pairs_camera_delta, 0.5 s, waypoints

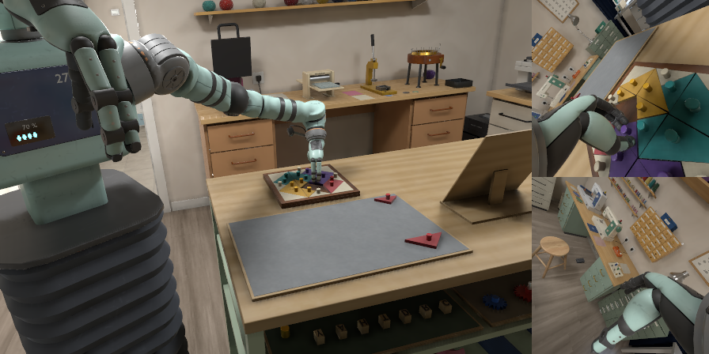R -132 -39 320, 6 92 39, 64 27 -72, 81, tips 13 -10 103, 18 89 104, 3 90 105. L 155 -1 1246, 7 92 39, -4 -39 92, 18, tips 13 -23 105, 20 -55 105, 6 -53 105. Base. Camera 522, -6 -92 -39

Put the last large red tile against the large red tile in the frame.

R: position x=+0 y=+0 z=+0 | L: position x=-1 y=-21 z=-10 grip=-1 thumb thumb_x=+0 thumb_y=-1 thumb_z=+0 index index_x=+1 index_y=+1 index_z=+0 middle middle_x=-1 middle_y=-1 middle_z=+0 | base forward=+0 left=+0 turn_left=+0.0
